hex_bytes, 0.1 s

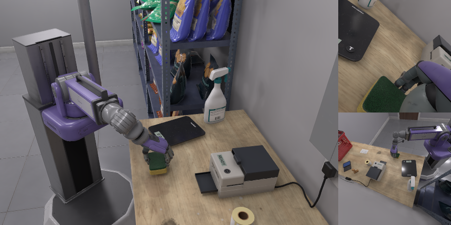R -45 732 819, 0 100 0, 98 0 20, 50, tips 16 14 122, 21 80 123, 4 78 123, -13 75 120, -28 75 107. Camera 1632, 0 54 84, 100 1 0

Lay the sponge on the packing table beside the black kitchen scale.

8008008008008008009ED800800800800800800800800800800800800800800800
